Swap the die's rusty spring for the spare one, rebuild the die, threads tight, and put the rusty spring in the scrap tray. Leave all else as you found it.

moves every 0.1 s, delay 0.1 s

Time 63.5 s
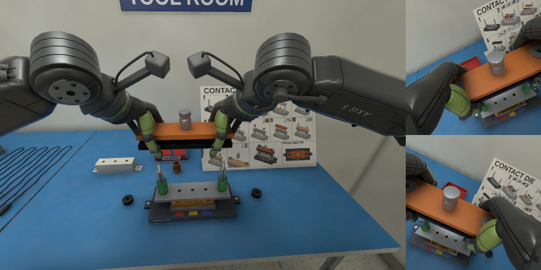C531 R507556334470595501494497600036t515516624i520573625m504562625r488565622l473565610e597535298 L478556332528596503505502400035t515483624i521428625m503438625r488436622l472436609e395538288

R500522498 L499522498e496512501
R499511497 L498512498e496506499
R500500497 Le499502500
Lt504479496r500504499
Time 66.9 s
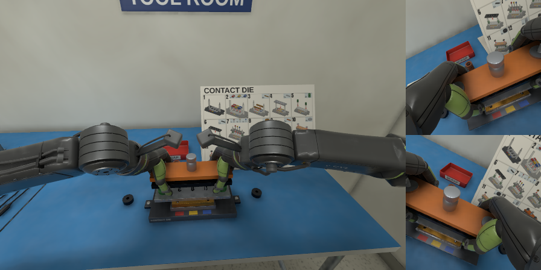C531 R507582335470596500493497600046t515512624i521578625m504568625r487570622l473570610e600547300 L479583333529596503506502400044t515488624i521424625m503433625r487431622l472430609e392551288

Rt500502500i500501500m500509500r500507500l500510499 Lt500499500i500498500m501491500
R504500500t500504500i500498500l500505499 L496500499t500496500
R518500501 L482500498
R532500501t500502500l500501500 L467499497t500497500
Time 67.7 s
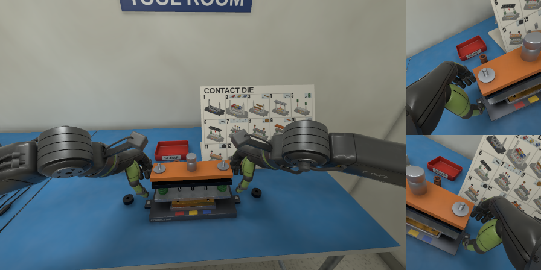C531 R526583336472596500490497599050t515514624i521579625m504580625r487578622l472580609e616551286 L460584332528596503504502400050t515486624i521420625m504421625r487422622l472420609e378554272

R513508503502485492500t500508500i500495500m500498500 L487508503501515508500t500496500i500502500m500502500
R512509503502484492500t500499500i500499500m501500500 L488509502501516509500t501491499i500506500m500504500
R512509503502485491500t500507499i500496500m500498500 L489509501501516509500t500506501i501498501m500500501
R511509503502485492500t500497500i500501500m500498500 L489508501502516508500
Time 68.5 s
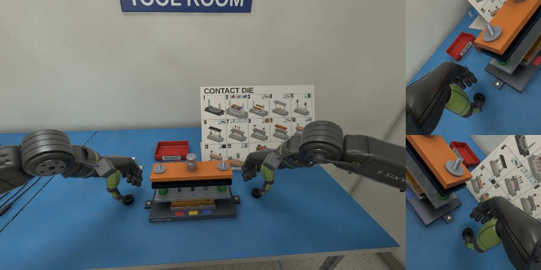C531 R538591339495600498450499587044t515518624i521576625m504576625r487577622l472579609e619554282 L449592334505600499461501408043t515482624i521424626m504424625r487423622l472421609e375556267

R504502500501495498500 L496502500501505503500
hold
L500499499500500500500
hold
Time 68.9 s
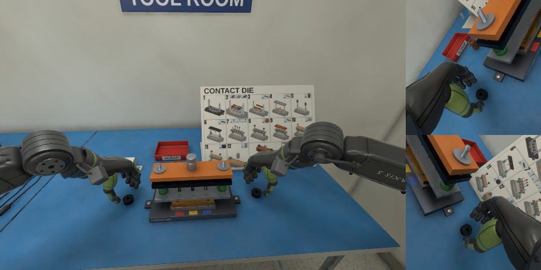C531 R540593340500600500442500582044t515517624i521577625m504576625r487577622l472579609e620555281 L447593334500600500453500412043t515482624i521424626m504424625r487423622l472421609e375557267

hold
hold
R499499499
L499499499
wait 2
R500500500 L500500499
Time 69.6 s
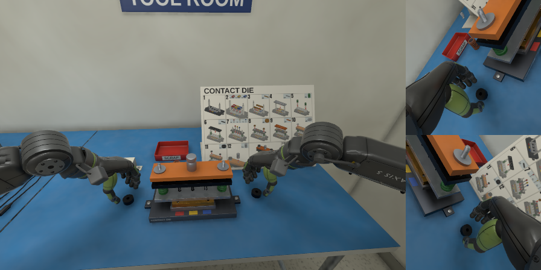C531 R539593340500600500442500582044t515517624i521577625m504576625r487577622l472579609e620555281 L446594334500600500453500412043t515482624i521424626m504424625r487423622l472421609e375557266

R501506501 L500507499
R502514501e500501499 L501514500
R502517500 L501516500
R501514500 L501514500
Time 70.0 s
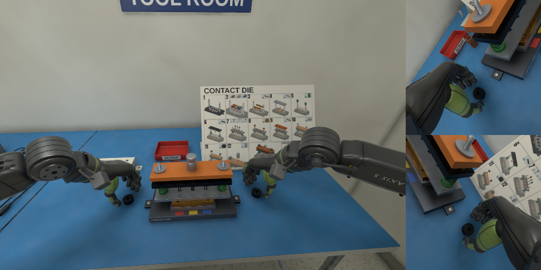C531 R540597340500600500442500582044t515517624i521577625m504576625r487577622l472579609e620555281 L447597334500600500453500412043t515482624i521424626m504424625r487423622l472421609e375558266

R500507499 L500508499
R500502499
hold
Rt500505500i500495500m500495500r500495500l500494500 Lt500495500i500506500m500505500r500506500l500505500
hold
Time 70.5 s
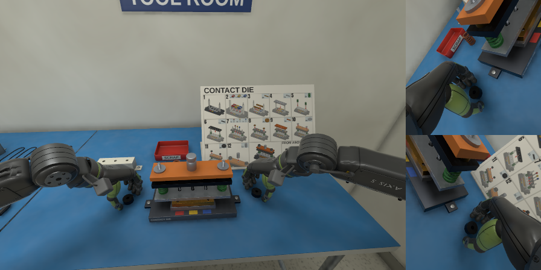C531 R540600340500600500442500582044t515517624i521577625m504576625r487577622l472579609e620556281 L447601334500600500453500412043t515482624i521424626m504424625r487423622l472421609e375560266

Ri500495500m500495500r500494500l500494500 Li500506500m500505500r500506500l500505500
Rt500504500i500495500m500495500r500494500l500494500 Lt500496500i500506500m500505500r500506500l500505500
Rt500504500i500495500m500495500r500494500l500495500 Li500506500m500505500r500506500l501505500
Rt500504500i500494500m500495500r500494500l500495500 Lt500496500i500506500m500505500r500506500l501505500
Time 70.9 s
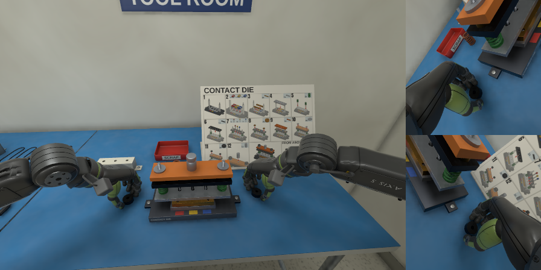C531 R540600340500600500442500582032t515523624i521570626m504569625r487569622l472570609e620556281 L447601334500600500453500412030t515476624i521432626m504431625r487432622l472428609e375560266

Rt500504500i500494500m500495500r500494500l500495500 Lt499496500i500506500m500505500r500506500l500505500
Rt500504500i500494500m500495500r500494500l500495500 Lt499501500i500501500m500505500r500506500l500505500
Rt500499500i500494500m500495500r500494500l500495500 Lt500501500m500505500r500506500l500505500
Rt500505499i500497499m500500499 Lt500497500i500504499m500500499l500507500
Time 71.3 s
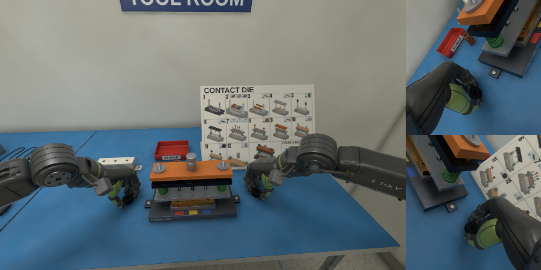C531 R540600340500600500442500582024t515525625i521564626m504565625r487563622l472565609e620556281 L447600334500600500453500412025t515475625i521436626m504436626r487438622l472434609e375560266

Rt501514497i500495498m500499499r500498500 Lt501488498i499508498m500501499
Rt502523494i499493497m500498499 Lt501482496i499510498m500502499
Rt502521494i499490497m500495499 Lm500503499
Rt502520494i499487496m500492497r500498500l500498500 Li500511497m500505499r500502500l500501500
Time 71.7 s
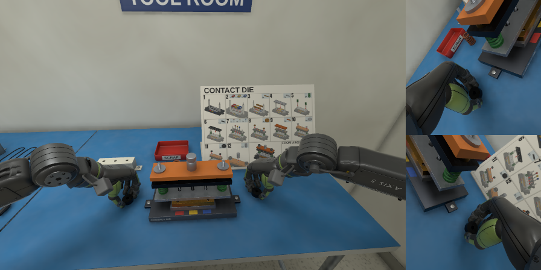C531 R540600340500600500442500582022t515528624i521564626m504565625r487559622l472562609e620556281 L447600334500600500453500412023t514474625i521436626m504436625r487442622l472440609e375560266

Ll500501500
hold
hold
R498484499 L501485499e500491502
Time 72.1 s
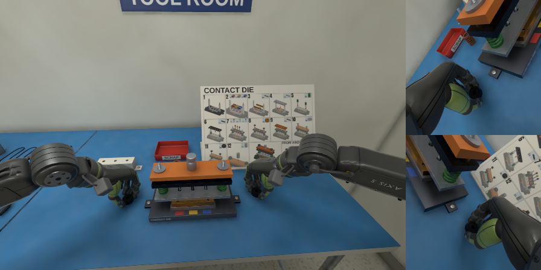C531 R540600340500600500442500582021t515529624i521564626m504565625r487557622l472560609e620556281 L447600334500600500453500412022t514473624i522437626m504437626r487444622l472441609e375560266

R496469498 L504469499
R491458497 L509457499t503483495i499512496
R485455496 L515455498t503482495m500505498
R481453496 L519453498t503480494i499514495
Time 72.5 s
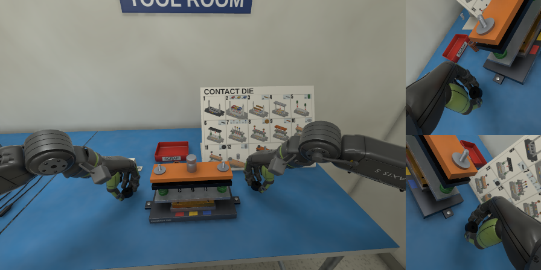C531 R538590340500600500442500582021t515529624i521564626m504565625r487557622l472560609e619552283 L448591334500600500453500412022t514473624i522437626m504437626r487444622l472441609e376556268

R480454495 L520453497t503480494m500506497e515476518
R479455494 L520454497
R477456493 L522456497
R470464493 L530464497m501505498
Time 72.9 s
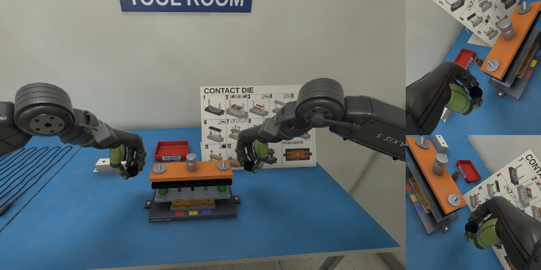C531 R529570338500600500442500582021t515529624i521564626m504565625r487557622l472560609e612543289 L457570333500600500453500412021t515473624i522437626m504438625r487444622l472441609e382546276

R464476492 L537476496
R467491492501500499500e476484514 L534491496
R475502493e483490509 L525502497
R486504496 L514504497
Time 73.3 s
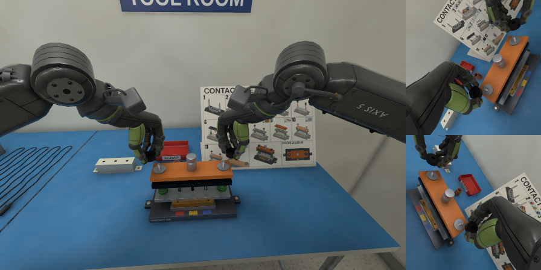C531 R515560335500600500442500582021t515529624i521564626m504565625r487557622l472560609e601535296 L471560332500600500453500412021t515473624i522437626m504437625r487444622l472441609e392538285

hold
hold
hold
hold
hold
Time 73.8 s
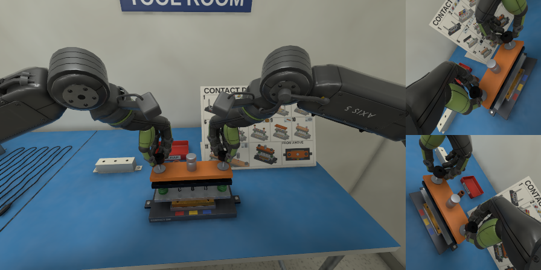C531 R512561334500600500442500582021t515529624i521564626m504565625r487557622l472560609e598534297 L474561331500600500453500412021t515473624i522437626m504437625r487444622l472441609e394538287

L499501500
R500501498 L498502501
R500503498 L498503500
R500504499 L499504499
R500504499 L500505499
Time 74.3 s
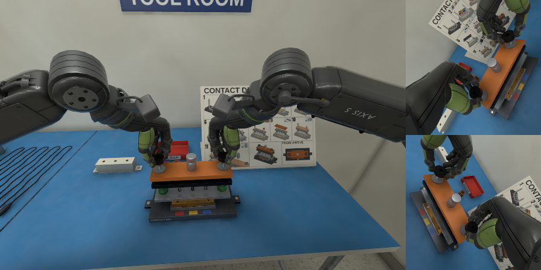C531 R512562334500600500442500582021t515529624i521564626m504565625r487557622l472560609e599534298 L474563332500600500453500412021t515473624i522437626m504437625r487444622l472441609e393539286

R500504499 L500505499
R500504499 L500505499
R500504499 L500505499
R500503499 L500503499
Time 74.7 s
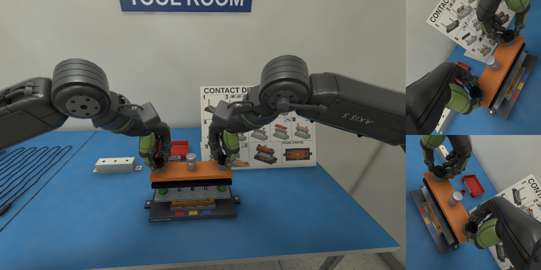C531 R512564334500600500442500582021t515529624i521564626m504565625r487557622l472560609e599536298 L474565332500600500453500412021t515473624i522436626m504437625r487444622l472441609e393540286

hold
R500500499
hold
hold
Rt501519494m501492497
Lt502480494i498515495
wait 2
R499500498t500513496i500491497m500494498 Lt501486496i499511497m500503499
Rt500504499i500497499m500498499 Lt500496499i500503499m500501500
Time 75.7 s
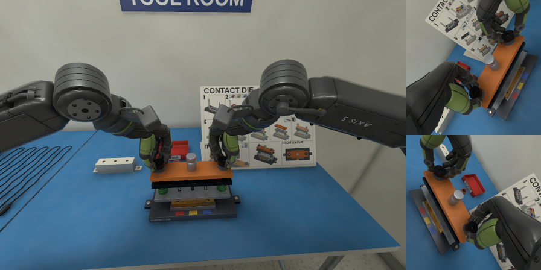C531 R512565334500600500442500582021t515529624i521564626m504565625r487557622l472560609e599536298 L474566332500600500453500412021t515473624i521436626m504437625r487444622l472441609e393541286

Rt500499500i500501500m500501500r500501500l500501500 Lt500501500i500499500m500499500r500499500l500499500
Rt500497500i500504500m500504500r500504500l500504500 Lt500503500i500497500m500496500r500496500l500496500
Rt501495500i500507500m500505500r500507500l500507500 Lt500505500i500494500m500494500r500493500l500493500
Rt501494500i500508500m500507500r500514500l500512500 Lt500506500i500492499m500492500r500488500l499486500
Rt500496500i500504500m500503500r500511500l500510500 Lt500502500i500494499m500495500r500489500l500490500
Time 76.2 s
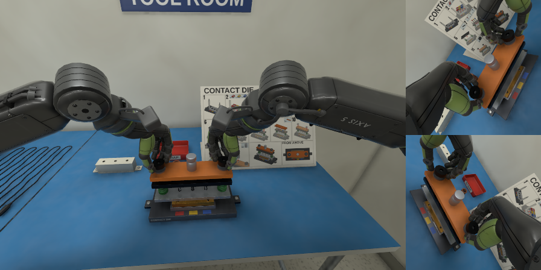C531 R512565334500600500442500582030t515524624i521569626m504569625r487562622l472565609e599536298 L474566332500600500453500412030t515477624i521432626m504432625r487439622l472436609e393541286

Rt500499500r500508500 Li500498500r500491500l500492500
R501499498 L500499497l501497500
R503499490l501501500 L500499488t500499500e498495496
R508500486 L504499479
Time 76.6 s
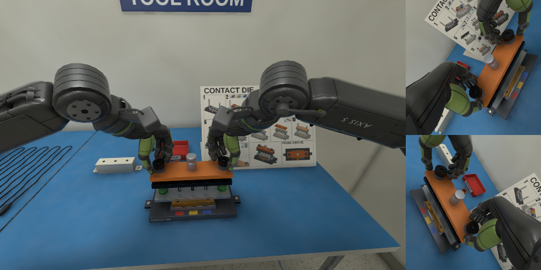C531 R512566332500600500442500582035t515522624i521572626m504572626r487572622l472573609e600536297 L474566330500600500453500412035t515478624i521428626m504428625r487428622l472426609e392540285

R517499498 L518498478
R522500514m501494499 L527499485i499503499m501507499
R509500523i498493499m501493498 L520500507m501510498
R487499521i498492499m500498500 L501499529m500503499r502508498
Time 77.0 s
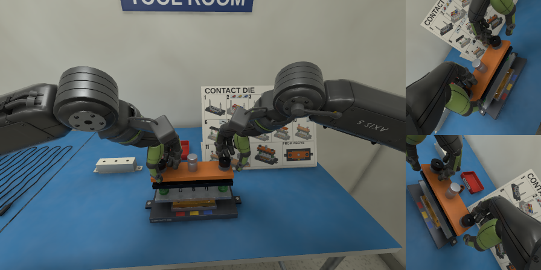C531 R517566337500600500442500582035t515522624i521573626m504571625r487572622l473574609e603538296 L481566327500600500453500412034t515478624i521429625m504429625r487426622l473426609e396538289

R468499503i500498500 L476500535i500499500
R464500482m500501500 L461500524m500499500r500501500
R474499463i500501500 L462499500e476504479
R491499461t507508500i500501500 L474499482t490490499r500499501e479500479
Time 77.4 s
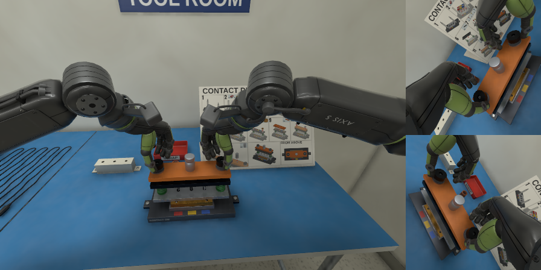C531 R505566331500600500442500582036t514520624i521571626m504571625r487572622l473574609e594535301 L469566336500600500453500412038t518482625i521428625m504429625r488429622l473426609e390541285

R515499483t502503500 L504499473t496495499
R532499508t500501500 L528498474t499499500
R538500522r500497499e526510485 L542499477i501504500
R534500524r500492499 L541499482i502513499
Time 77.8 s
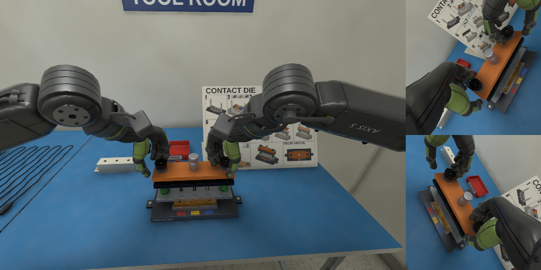C531 R513566329500600501441500581036t516523624i521571626m505577626r487576622l473574609e601536297 L474566328501600501454501411041t514477624i520420626m503423626r488428622l473426609e392540283

R512499524m499493499r500497499 L523499505m502509498
R486499521500501500500i499493499m500498500r500499500 L499499528i500501500m500503500r501506498
R466500504i500498499r500501500 L474501535r500502499
R463500482m500501500 L461501524m500500501
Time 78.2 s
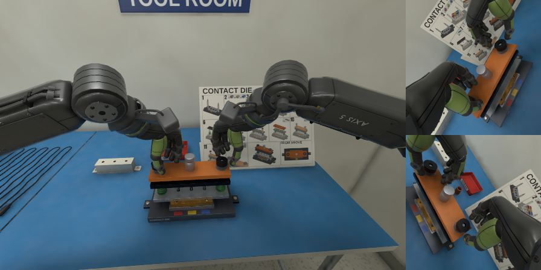C531 R511566339500600500443500582037t510519624i521571625m504571625r488571621l473574609e597537299 L477566334500600499453499412036t521481625i521430625m504429625r488429621l473426609e395540289

R475499463i500501500 L463499500i500499500
R492499462t508508499 L474499482t490490499
R515499483t502502499 L504499473t497495499e495495493
R532499507t500501500 L529498474t499499500e511488507
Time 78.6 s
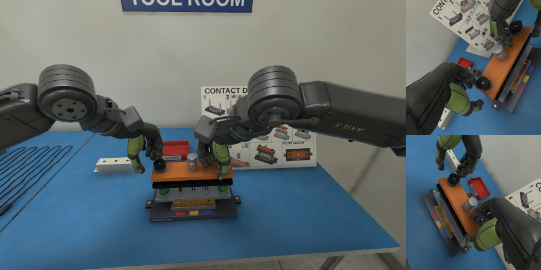C531 R507566326500600501442500582034t516523624i521571625m504572625r488572622l473574609e596535300 L468566331501600500453500412034t515478624i521429625m504429626r488429621l473426609e390542283

R539500522t499499500 L542499476
R534500525r499492499e516508490 L541500482t500501500i502512499m500501499
R511499525m499493499r500498500e498501502 L523499505m501510497r500501500
R485499520i499493500m500498500 L500499528i500501500m500503499r501506499
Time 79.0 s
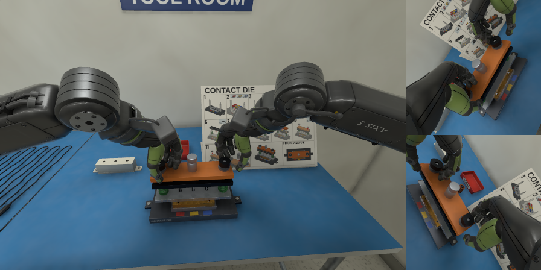C531 R517566337499600500442500582035t515522624i521573625m504572625r487571622l473574609e602538295 L481566327500600500453500412034t514478624i521429625m504429625r487427622l473426609e396537289

R466500503i500498500 L474500535
R464500482 L461501524m500499500
R475499463 L462499500
R493499462t507509500i500501500 L474499482t490490499
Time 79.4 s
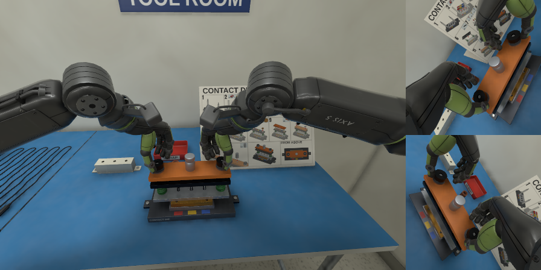C531 R506566334500600500442500582038t513518624i521571625m504571625r488572622l473574609e595536301 L471566336500600499453499412041t520485625i521429625m504429625r487429621l473426609e393541287

R516499483t502503500 L504499473t497495499
R532499508t500501500 L529498474t500499500e511487507
R538500522 L542499477
R534500524r499493499 L541499482i503512499
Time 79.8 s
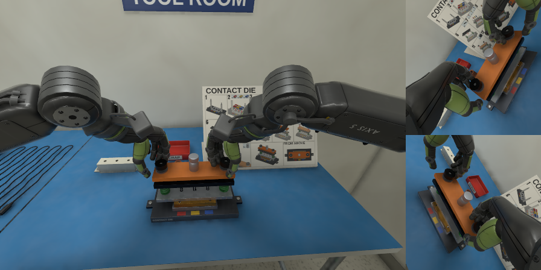C531 R515566331500600500442500581038t515523624i522573626m505577627r488573622l473574609e604538295 L476566326501600500454501411041t515478624i520424626m502420626r487428621l473426609e394538285

R511499524 L523499505i501506499m502510499
R486499521i499493499 L500499528i500501500m501504500
R467500504i500498500e474491516 L474501535m500501500
R464500482e477487511 L461501524i500499500
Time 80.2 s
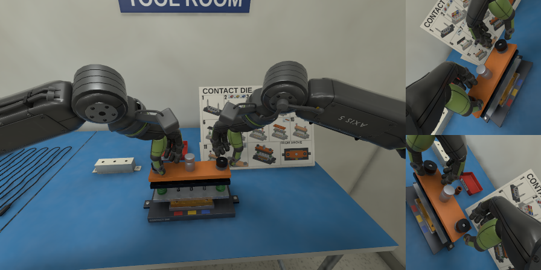C531 R511566339500600500443500582037t510519624i521571625m504571625r487571622l473574609e597537299 L477567334500600499453499412036t521481625i521429625m504430625r487429621l473426609e395540289

R474499462r500501500 L463499500
R492499462t508508500 L475499482t490490499m500499500
R516499484t502502500 L504499473t496495499
R532499508 L528498474t499499500
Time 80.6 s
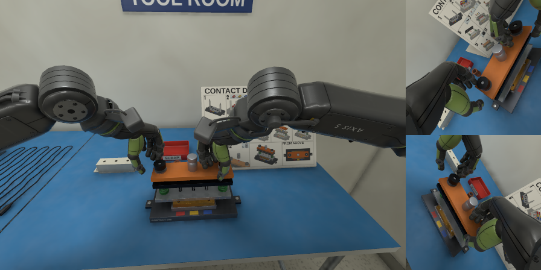C531 R508566327500600501442499582034t516523624i521571626m504571625r488575622l473574609e599535299 L469567331501600501454501411036t515478624i520425626m504429625r487429621l473426609e390542283

R538500522t499500500r499497499 L542499476
R533500524r499492499 L541499482i501513499e523487517
R511499524m499493498r500498500 L523499505m502510498e517494512
R486499520i499494499m500498499 L500499528i500501500e507505507
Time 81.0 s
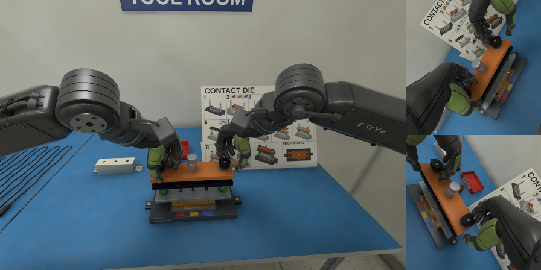C531 R518567335499600500443500582035t515523624i522574626m504572625r487571621l473574609e604539294 L481567325500600500453500412035t514478624i521429625m504427625r487425622l473426609e395538287

R467500503m499500500 L474500535m500501500e492511497
R464499482i499500500m500501501 L461501524e481510487
R475499463i500501500 L463500500i500499500
R492499462t507508500 L474500482t490490499
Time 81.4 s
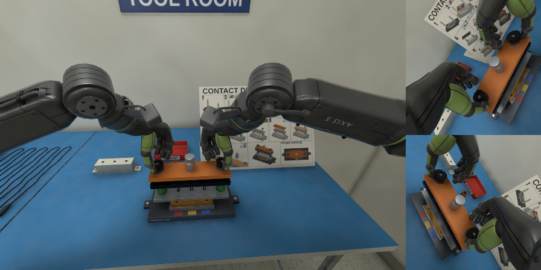C531 R506567333500600500442500582037t512519624i521571625m504571625r487572622l473574609e595537301 L471567337500600499453500412040t520484625i521429625m504429625r487429621l473426609e393541287

R515499484t502502500 L504499473t497496499
R532499508 L529497474t499499500
R539500522t499499500e524509485 L542498477
R534500524r499493499 L541499482i502513499
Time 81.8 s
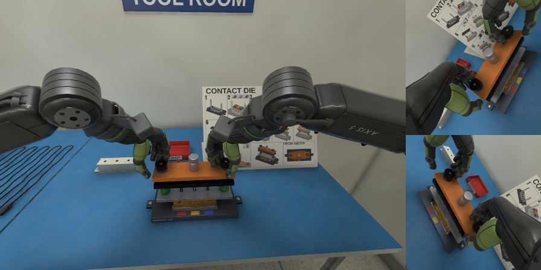C531 R513566329500600501442499581037t516523624i521572625m505577627r488575622l473574609e601537297 L474567328501600501454501411041t514478624i520420626m503423626r487429621l473426609e392540283

R511499524m499493498 L523499504t501500500m502509498
R485499520i499493499m500498499r500499500 L500499528i500501500
R467500504i500498500r500501500 L475500535e493507496
R464500487m500501500 L463501527
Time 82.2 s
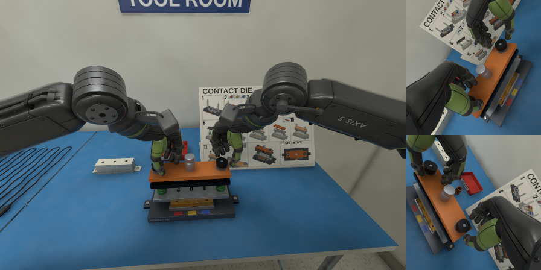C531 R511567339500600500443500582038t510518624i521571625m504571625r487571622l473574609e597538299 L477567334500600499453499412036t521480625i521430625m504429625r487429621l473426609e395540289

R476499484t506504500 L472499514t493497499i500499500
R489499494t508510500 Lt487490499m500499500
Rt502504500 Lt494492499
Rt500501500 Lt499498500
